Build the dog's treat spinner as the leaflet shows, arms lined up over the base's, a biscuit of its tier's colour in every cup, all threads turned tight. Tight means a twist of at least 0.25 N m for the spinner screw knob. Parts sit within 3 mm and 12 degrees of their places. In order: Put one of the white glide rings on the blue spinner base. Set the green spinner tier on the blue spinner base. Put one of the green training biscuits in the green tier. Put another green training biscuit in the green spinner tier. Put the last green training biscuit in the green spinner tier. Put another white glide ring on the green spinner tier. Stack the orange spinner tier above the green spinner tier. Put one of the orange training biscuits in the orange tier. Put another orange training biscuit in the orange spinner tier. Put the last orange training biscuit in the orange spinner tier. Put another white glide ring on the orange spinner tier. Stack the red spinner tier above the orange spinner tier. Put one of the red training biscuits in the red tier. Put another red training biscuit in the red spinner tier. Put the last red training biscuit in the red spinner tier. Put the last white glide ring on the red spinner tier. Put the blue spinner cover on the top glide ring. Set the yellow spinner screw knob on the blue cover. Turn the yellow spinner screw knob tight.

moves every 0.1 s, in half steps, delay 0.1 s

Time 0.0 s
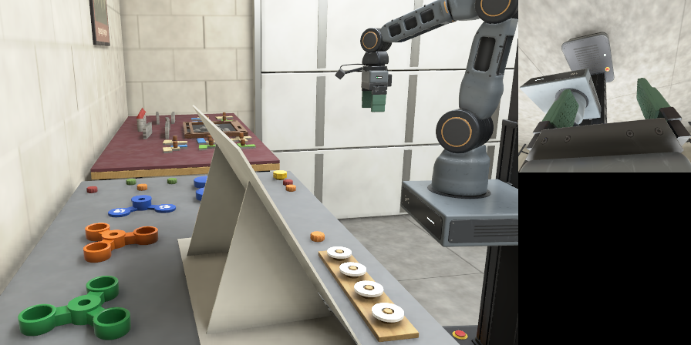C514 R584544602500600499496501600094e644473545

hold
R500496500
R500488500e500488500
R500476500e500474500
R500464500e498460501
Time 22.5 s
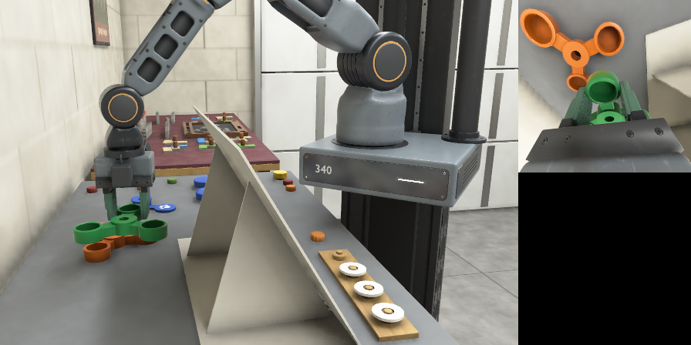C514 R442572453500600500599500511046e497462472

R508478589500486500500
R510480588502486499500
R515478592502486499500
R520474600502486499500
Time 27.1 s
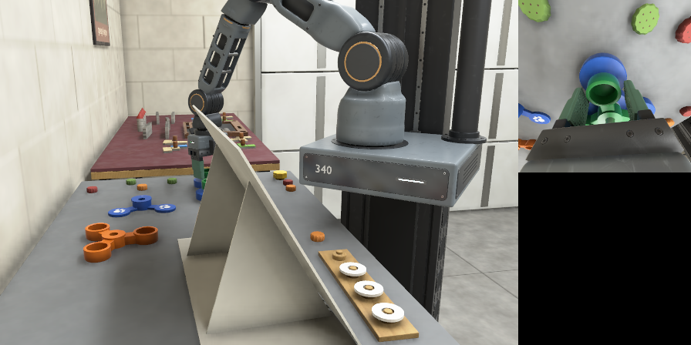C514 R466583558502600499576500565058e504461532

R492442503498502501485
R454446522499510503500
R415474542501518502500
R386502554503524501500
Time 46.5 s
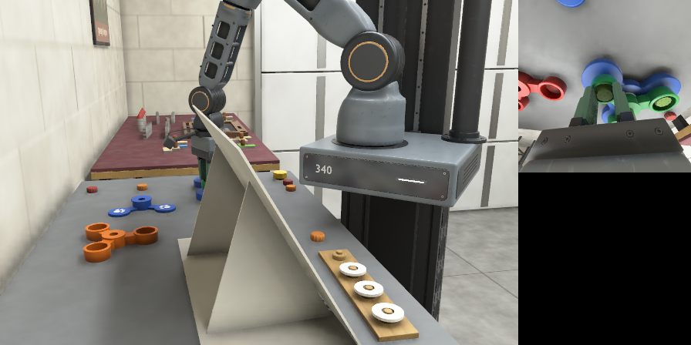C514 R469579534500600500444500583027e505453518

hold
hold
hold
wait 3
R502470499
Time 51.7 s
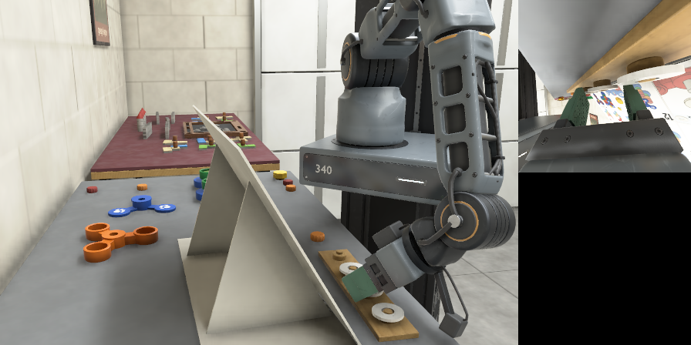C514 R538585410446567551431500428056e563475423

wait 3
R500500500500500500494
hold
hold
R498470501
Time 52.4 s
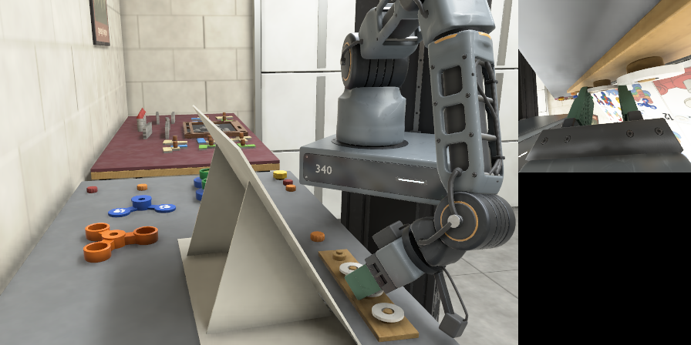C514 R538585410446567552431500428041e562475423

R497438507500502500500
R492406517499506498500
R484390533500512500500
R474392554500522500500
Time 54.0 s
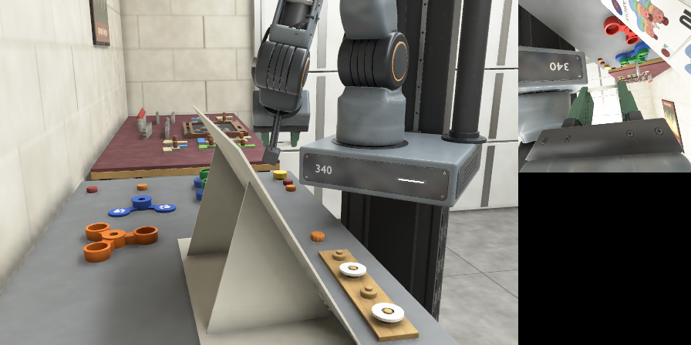C514 R507540474507568573400501509041e534434472

R455484597503540501500
R455486589503536501500
R457486585501534502500
R455484594503538501500
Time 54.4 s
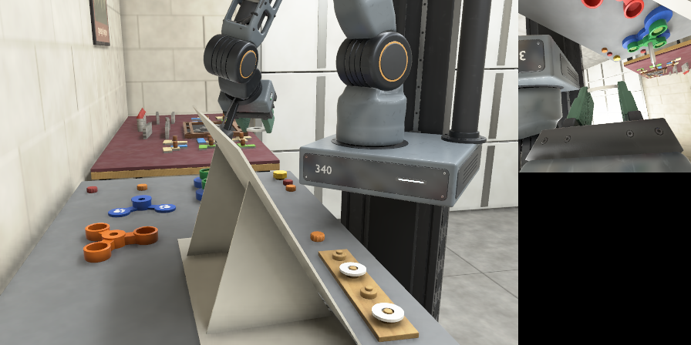C514 R499537491525567569406501534041e530434480

R449482603502542499500
R445484608500546500500
R443484612500546500500
R443484612503546501500
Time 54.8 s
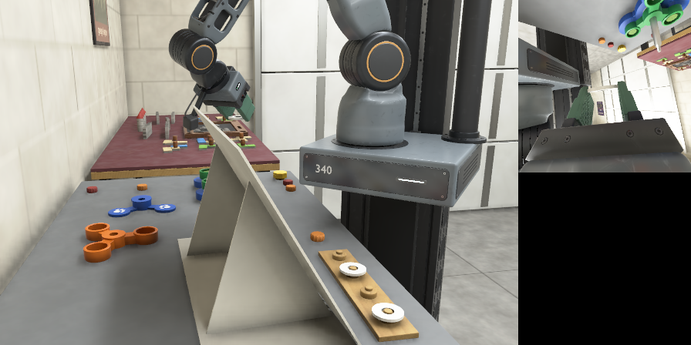C514 R489534511545567559420501560041e522436490

R443488612503546501500
R442502610502546499500
R444520606502544499500
R452554589500538500500
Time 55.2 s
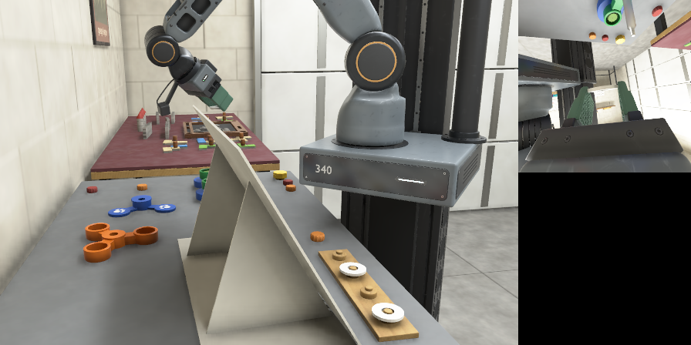C514 R477532534562567541444501583041e510443503

R464580568501528502500
R481584540501516502500
R492570517
R498542504
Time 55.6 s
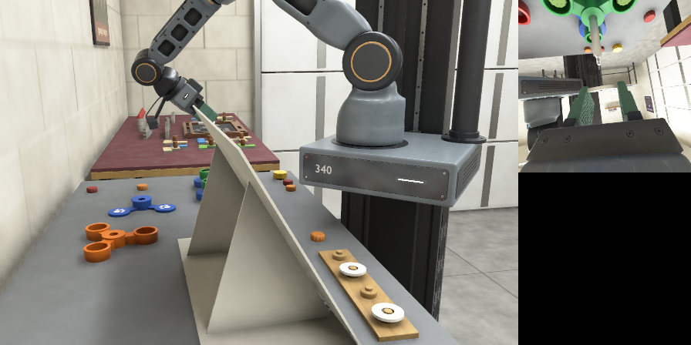C514 R469547548569567527464501593041e497460515

hold
R500504500500500500500
R500500500
R499500498
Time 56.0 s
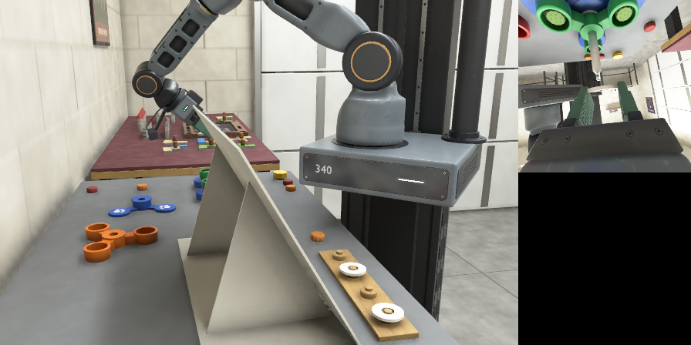C514 R469551549569567527463500593041e496461515

hold
hold
hold
R523506501
R541514503
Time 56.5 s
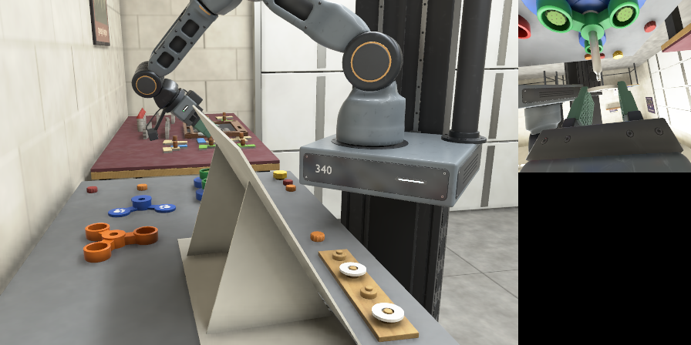C514 R469551548569567527463500593041e497461515

R544522504
R529528504
R516530501
R504530499
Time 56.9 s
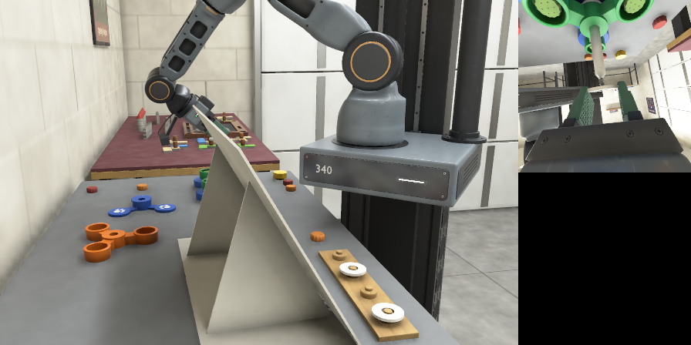C514 R476555549569567527463500593041e498460516

R502532499
R500538500
R498552501
R498564501
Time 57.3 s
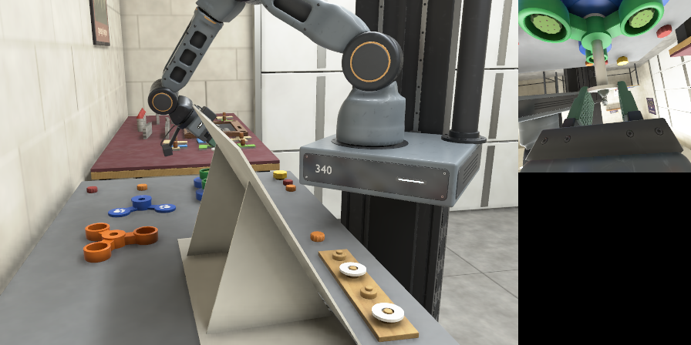C514 R477562549569567527464501593041e495464517

R500566500
R499554498501500502510
R499532498501500502506
hold
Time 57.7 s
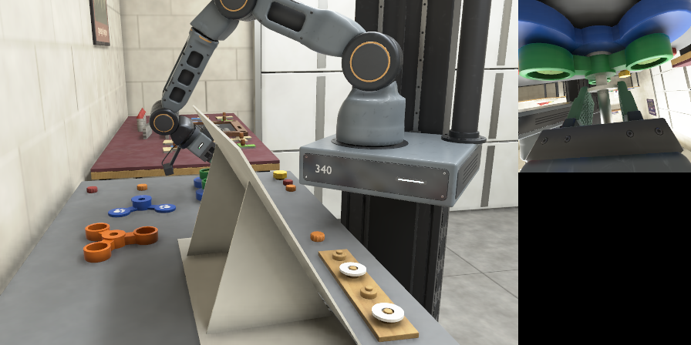C514 R477575549569567527464500593041e490473519

hold
hold
hold
hold
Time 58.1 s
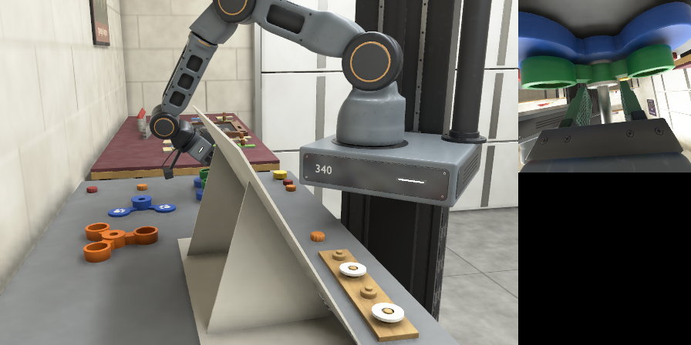C514 R477576549569567527464500593047e490473519

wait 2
R500472500
R498440497
R492412481498506504500
R481402462497514509517
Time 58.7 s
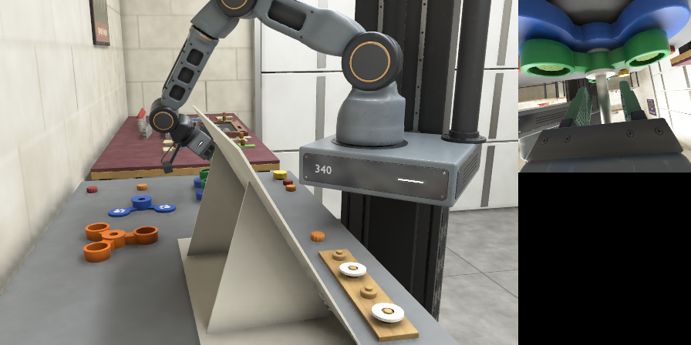C514 R477570549569567527464500593047e492469518

R463416436495524518500
R449440411494532523500
R438472395494538526500
R432496387494540531500
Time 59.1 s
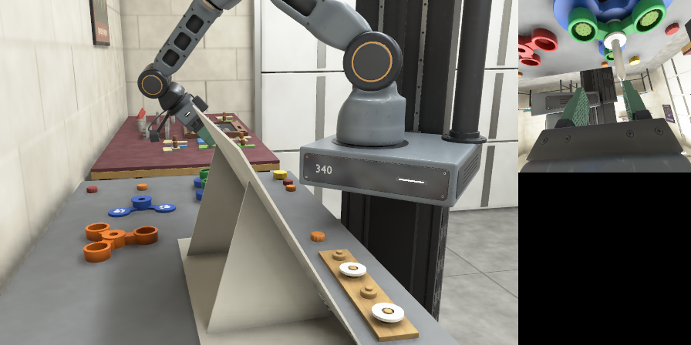C514 R470553537564575515478499598059e498457512

R433518388497540531500
R431530389500542532500
R431540392502542530500
R430542391503542532500
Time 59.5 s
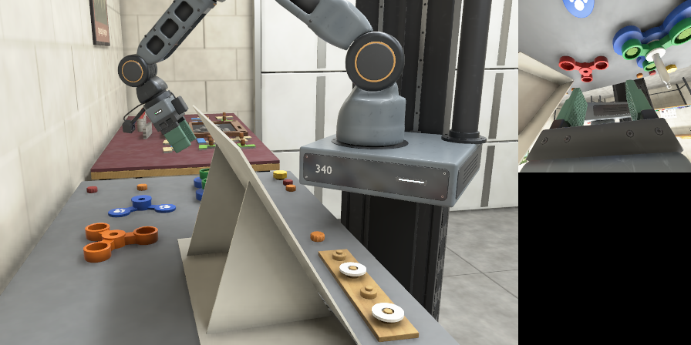C514 R457555514548588498506499600064e497456505

R432544394505540533500
R431544392509540530500
R430544395510540529500
R431542397512542528500
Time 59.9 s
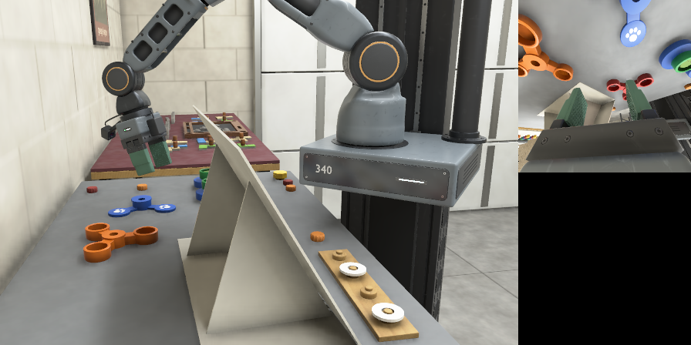C514 R441564489524597491538499593064e493461493

R433542398515540529500
R438542407515536526500
R452544426512530521500
R467540452507520514500
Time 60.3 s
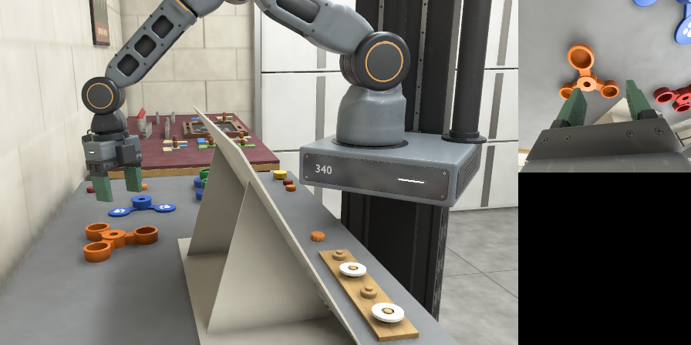C514 R429572471507600497559498581064e491467484

R484526477
hold
R499502498
hold
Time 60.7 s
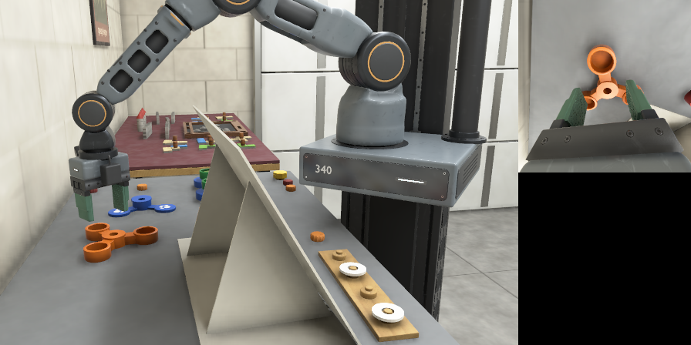C514 R425577465500600500566500575064e489472479

hold
hold
hold
R492514510500502500500
R484530519
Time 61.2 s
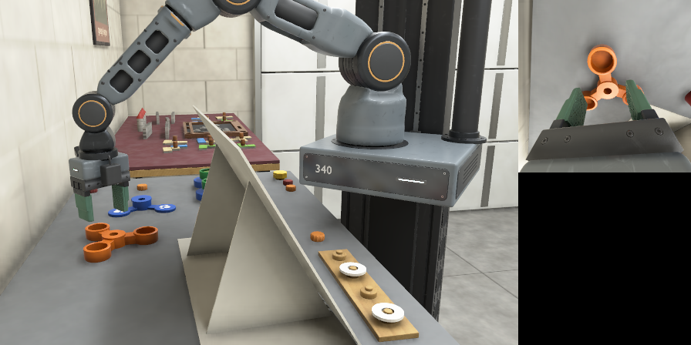C514 R425577465500600500566500575064e489472479

R480544521500502500500
R482544517
R491540511
R496532505
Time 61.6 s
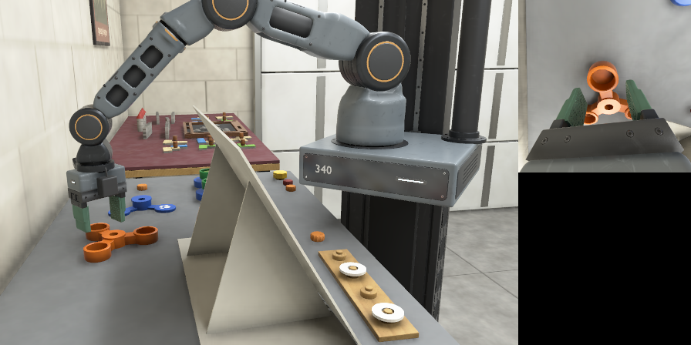C514 R422585468500600500567500574064e485479481

R498518501
hold
hold
R500498500500502500475
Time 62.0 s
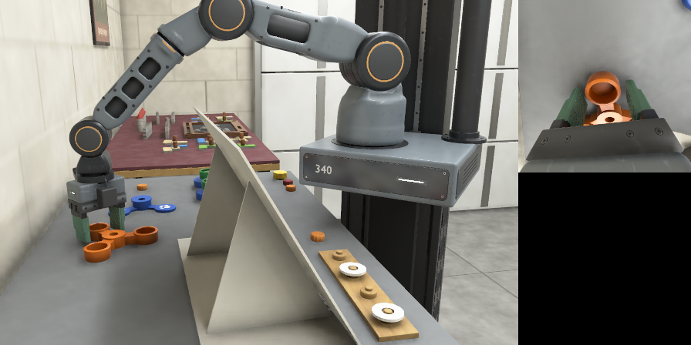C514 R421589469500600500567500574064e484483481

hold
R500500500500500500500
hold
hold
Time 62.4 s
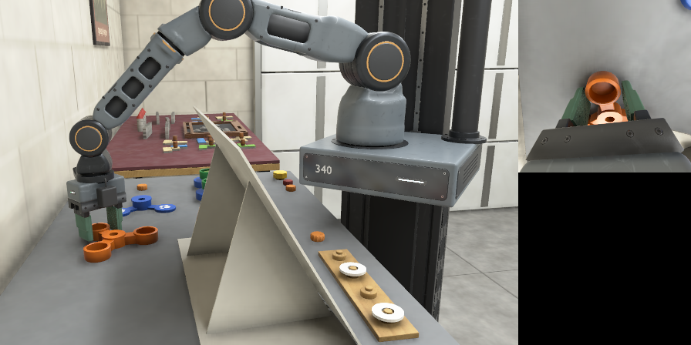C514 R421589469500600500567500574048e484483481

hold
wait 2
R502470503500500500490
R508440512
R527420540500502500500
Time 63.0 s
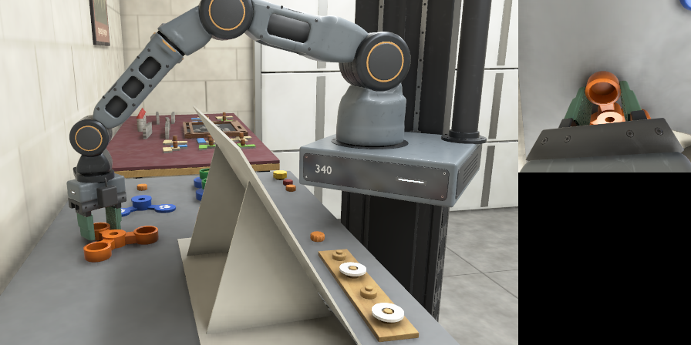C514 R421588469500600500567500574046e484481481

R546424570500504500500
R559436593500504500500
R567448605500504500500
R570460605501504497500
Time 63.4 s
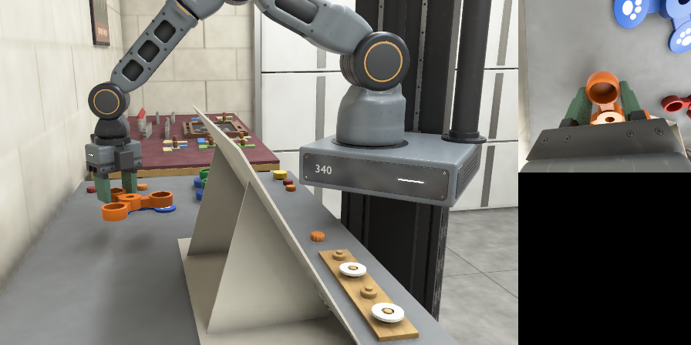C514 R429572482499600500569501573046e492464488

R570460605501506497500
R569460608
R569460608502504499500
R569462608502506499500
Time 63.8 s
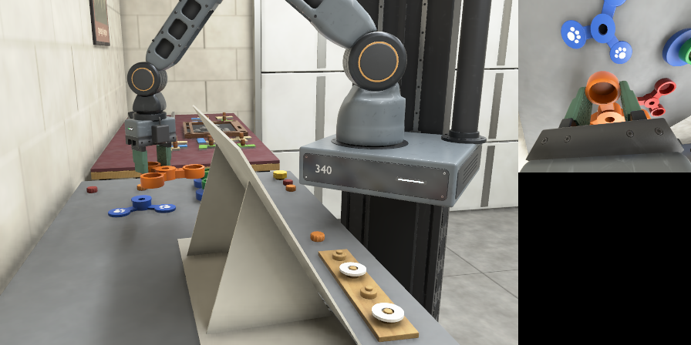C514 R443563504499600500571501570046e502451500

R569462608
R569460608499504498500
R571460607501506497500
R571460607502506499500
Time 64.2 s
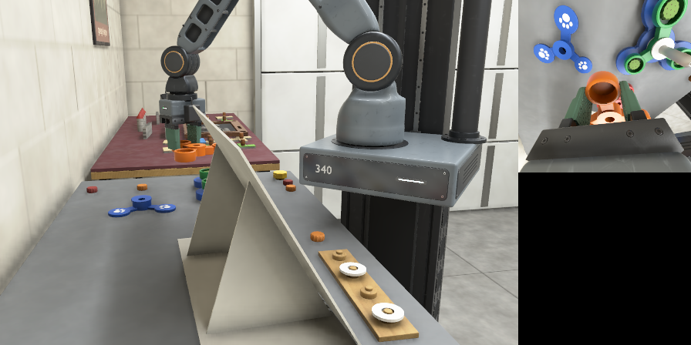C514 R459554529499600499574501568046e516441511

R569462608502504499500
R567468609500504500500
R566480603501506497500
R547510572
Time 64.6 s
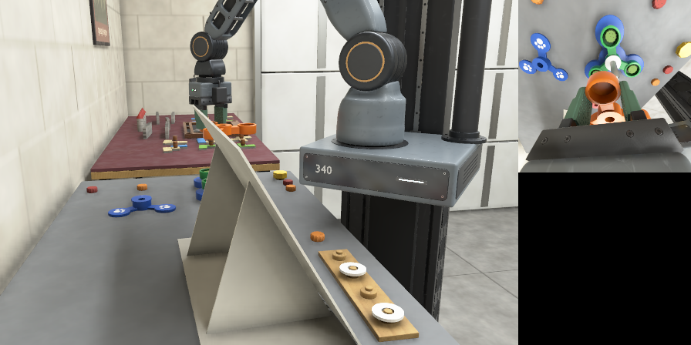C514 R471547549499600500575501566046e524438516

R527534542502502499500
R510534518
hold
hold
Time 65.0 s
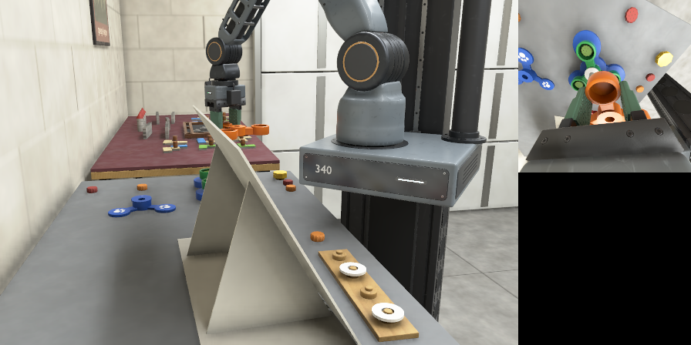C514 R478551559500600500577500564046e524440522

hold
hold
R473502496
R448504495
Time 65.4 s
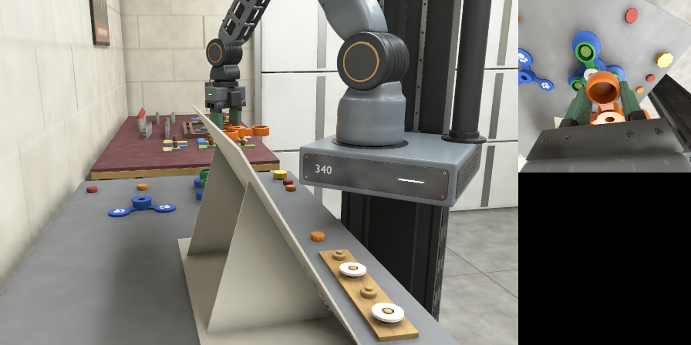C514 R478552559500600500577500564046e524440522

R439512493
R451520495
R473526496
R490530500
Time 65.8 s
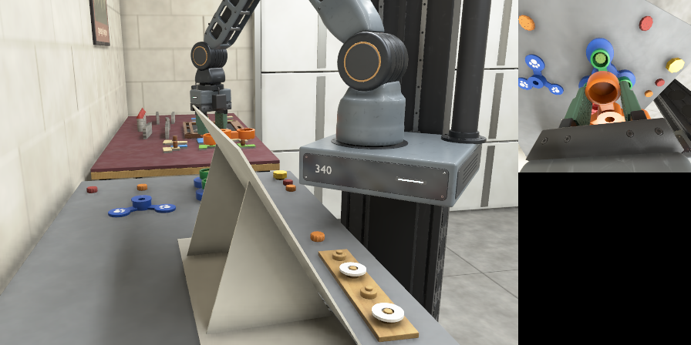C514 R467555558500600500577500564046e516445523

R500532500
R500536500
R500552500
R500566500
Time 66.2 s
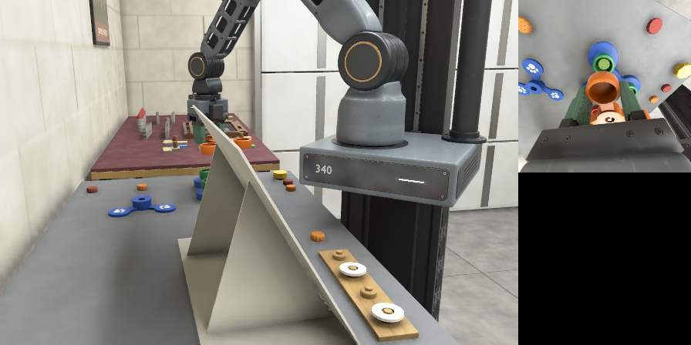C514 R466562558500600500577500564046e513449526

R500568500
R500558500500500500512
R499534498
hold
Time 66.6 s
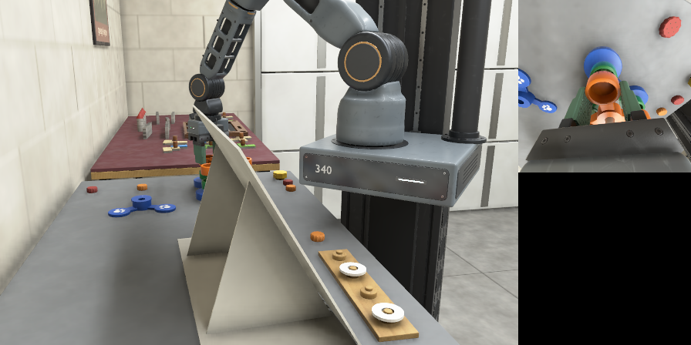C514 R466574558500600500577500564046e508455529

hold
hold
hold
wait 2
R500468500
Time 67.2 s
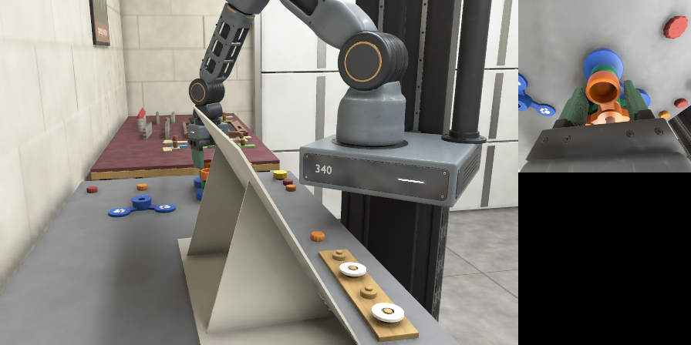C514 R466576557500600500577500564058e507456529

R491440501498498501485
R448450499498496501500
R400484496500494500500
R369514493502492499500
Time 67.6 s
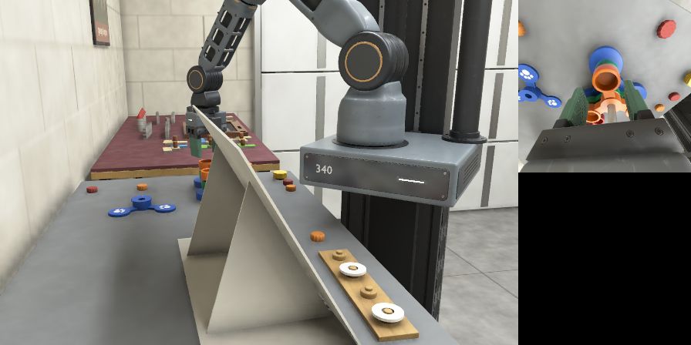C514 R463567558499600500576501565054e509453527

R365530493500492500500
R368538496500492500500
R376540496500492500500
R402542495501494502500
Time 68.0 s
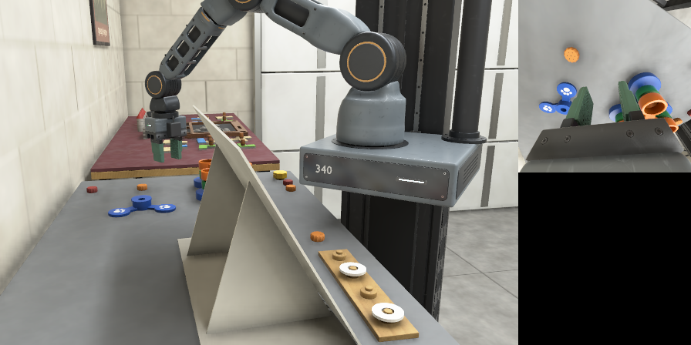C514 R435572556500600500572500569043e495470526

R434540496499496503500
R468524500
R488510501
hold
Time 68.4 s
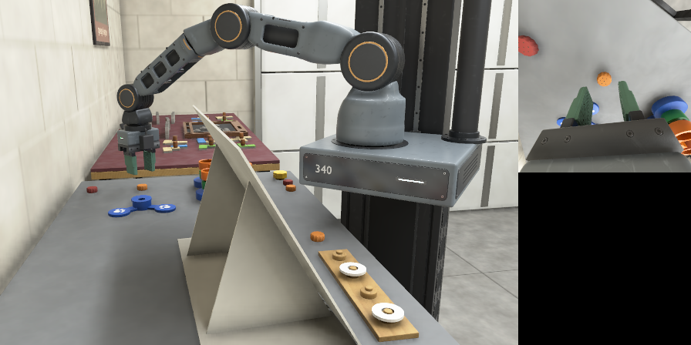C514 R420580555500600500570500572043e488487526

hold
hold
R503522501502498499500
R503542498
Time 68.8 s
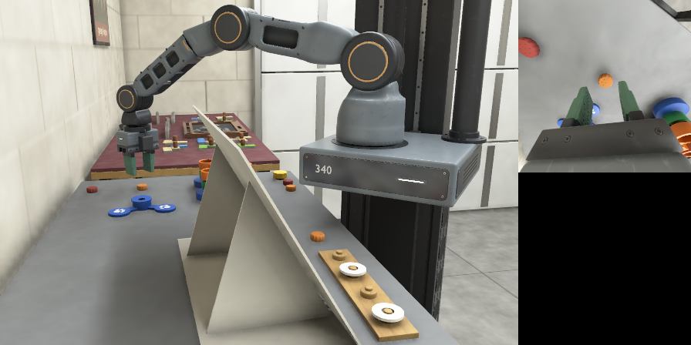C514 R420581555500600500570500572043e488488526

R502550496
R500538500
R500522500
hold
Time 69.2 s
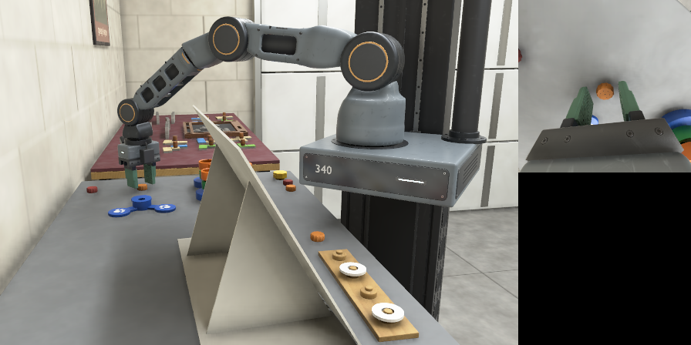C514 R420589555500600500569500572043e487493526

R500500500
R500498500500500500482
hold
R500500500
hold
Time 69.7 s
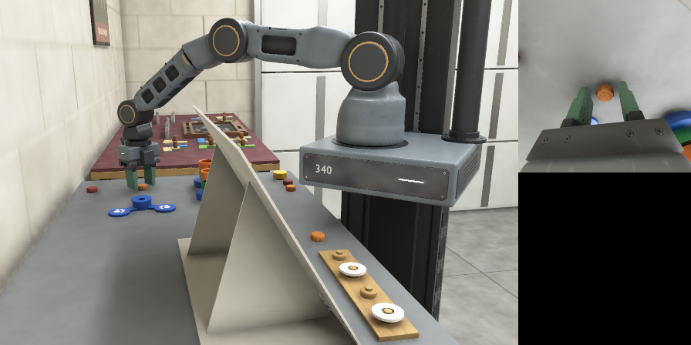C514 R420589555500600500569500572041e487494526

hold
hold
hold
hold
R499478491
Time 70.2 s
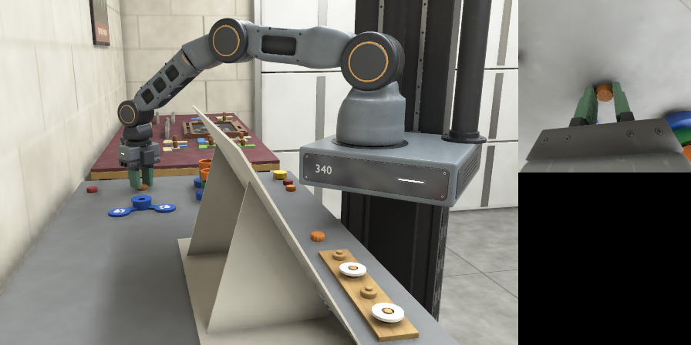C514 R420589555500600500569500572027e487494526

R497458475500498500500
R494456439500494500500
R492466406500490500500
R490474386500486500500
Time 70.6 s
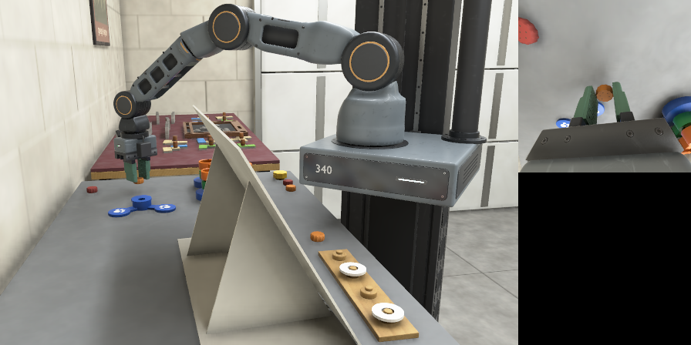C514 R419582544500600500566500575027e487484520

R489478381500486500500
R489482381500486500500
R486482381498486501500
R488482384497488499500
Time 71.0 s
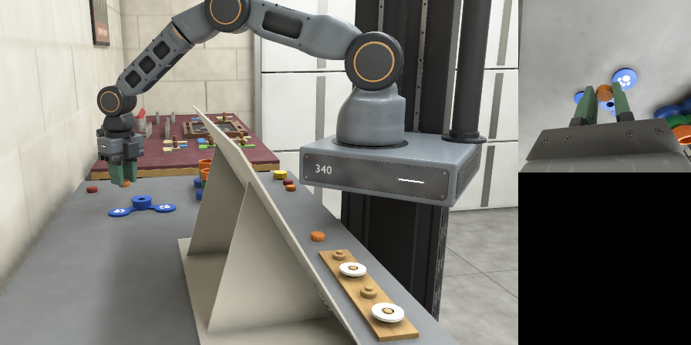C514 R417577519499600501558500581027e486477507

R488480384499488498500
R488482384499486498500
R487482390500486500500
R492486414500490500500
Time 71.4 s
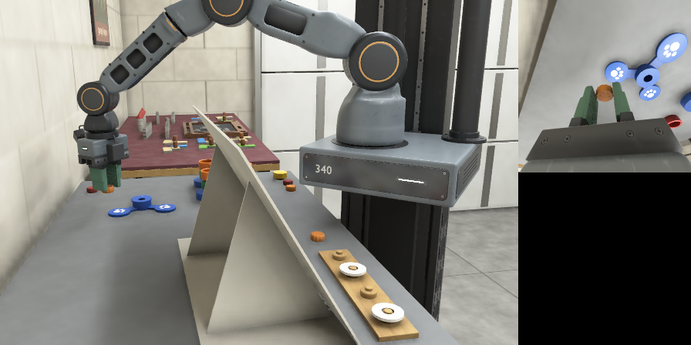C514 R415574498500600500551500586027e485476498

R495490436500494500500
R496494466
hold
hold
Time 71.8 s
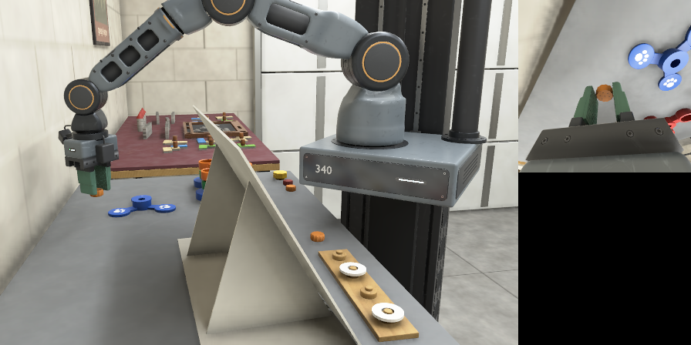C514 R414572487500600501548500588027e486475491

hold
hold
B495500493
B487500482
